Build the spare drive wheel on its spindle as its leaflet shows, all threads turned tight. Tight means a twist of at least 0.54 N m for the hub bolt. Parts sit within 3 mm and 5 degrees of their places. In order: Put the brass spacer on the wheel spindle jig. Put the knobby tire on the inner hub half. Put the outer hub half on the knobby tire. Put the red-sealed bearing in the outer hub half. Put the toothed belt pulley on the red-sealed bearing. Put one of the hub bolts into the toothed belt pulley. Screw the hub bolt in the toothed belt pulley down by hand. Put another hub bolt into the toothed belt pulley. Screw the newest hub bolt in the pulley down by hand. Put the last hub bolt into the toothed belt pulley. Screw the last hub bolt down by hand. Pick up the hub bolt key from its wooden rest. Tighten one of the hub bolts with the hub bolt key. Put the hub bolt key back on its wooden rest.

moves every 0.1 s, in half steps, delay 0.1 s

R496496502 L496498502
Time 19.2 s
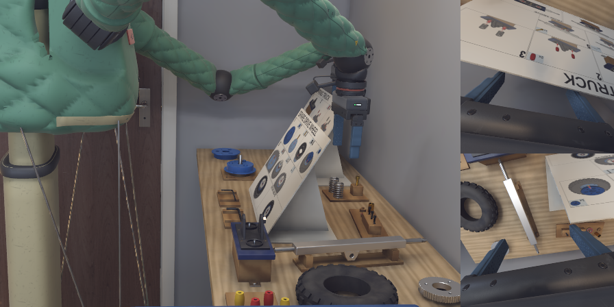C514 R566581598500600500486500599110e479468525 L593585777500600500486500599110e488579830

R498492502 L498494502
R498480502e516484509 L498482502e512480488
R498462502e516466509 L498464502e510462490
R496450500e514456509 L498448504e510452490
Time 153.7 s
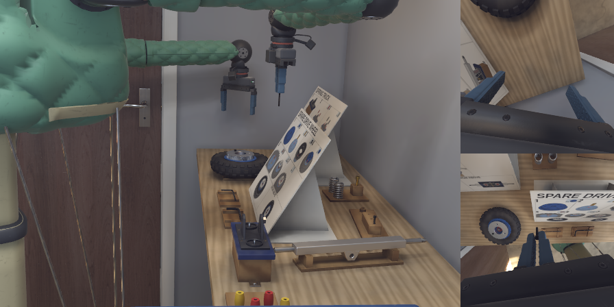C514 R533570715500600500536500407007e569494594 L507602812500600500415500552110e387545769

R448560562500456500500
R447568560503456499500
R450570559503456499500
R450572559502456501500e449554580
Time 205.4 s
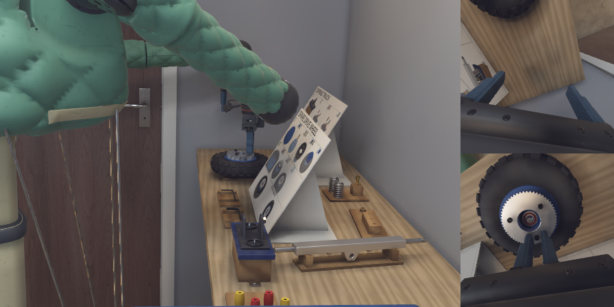C514 R517624755500600500495500600015e527555628 L508602812500600500414500552110e387545769

R501494498500392500500
R497496497500396500500e498472523
R499494497500396500500
R500494496500392500500
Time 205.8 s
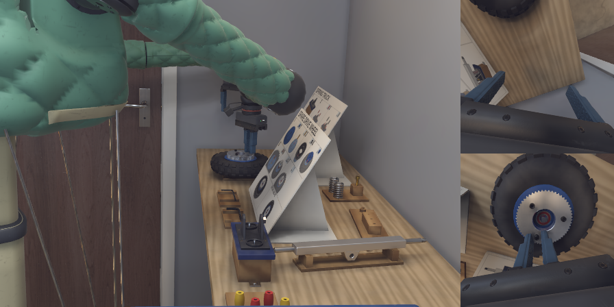C514 R517624755500600500424500565015e531549629 L507602812500600500414500552110e387545769

R497496497499392502500e493476521
R499496497499394502500
R501494498500396500500
R499496497500392500500e491478520
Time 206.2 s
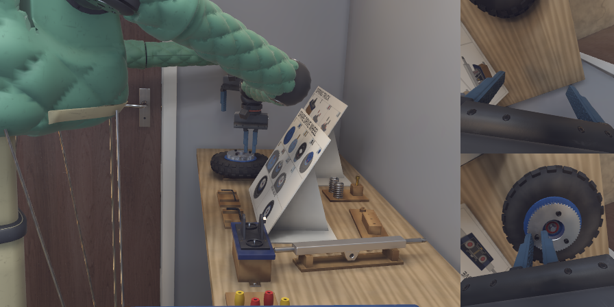C514 R518623755500600500401500489015e533545630 L507602812500600500414500552110e387545769

R497496497500392500500
R499494497500394500500
R500496496500394500500e488484523
R500496496500396500500
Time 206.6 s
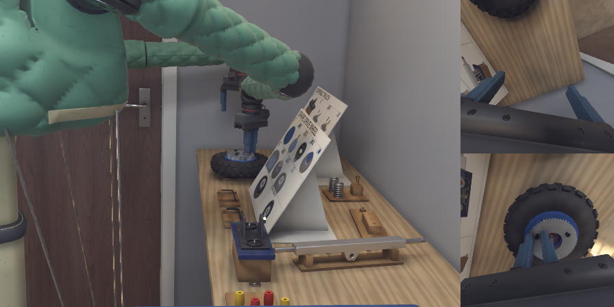C514 R517624755500600500441500420015e535540631 L507602812500600500414500552110e387545769

R499494497500396500500
R497496497500394500500e486488522
R499496497500392500500
R499496497500392500500
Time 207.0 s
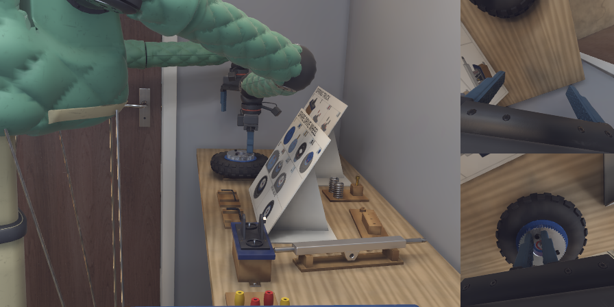C514 R517623755500600500518500402015e536536632 L508602812500600500414500552110e387545769

R499496497500394500500e486490522
R500496496499394502500
R499494497499394502500
R499494497502402501500e485492519
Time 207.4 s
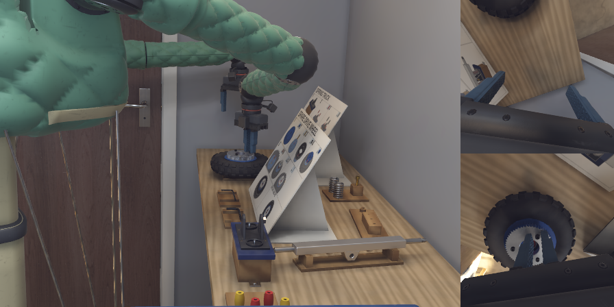C514 R517623755500600499583500444015e536533633 L507602812500600500414500552110e387545769

R499496497502438501500
R502496496500480500500
hold
R500496496500502500485
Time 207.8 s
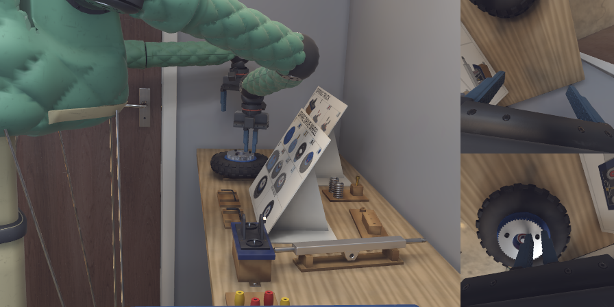C514 R517623755500600500598500480015e537531634 L507602812500600500414500552110e387545769

hold
hold
hold
hold
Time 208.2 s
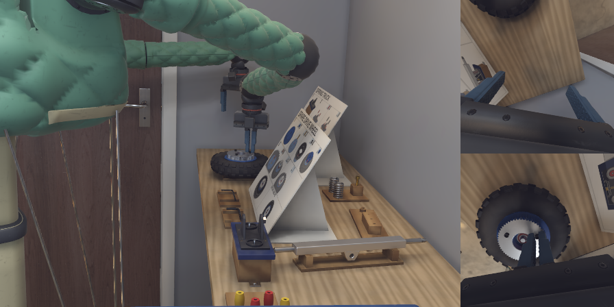C514 R517623755500600500598500479007e537531634 L507602812500600500414500552110e387545769

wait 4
R498496495
hold
hold
R500496496500542500500
R500496496500586500500
R500496496500598500500
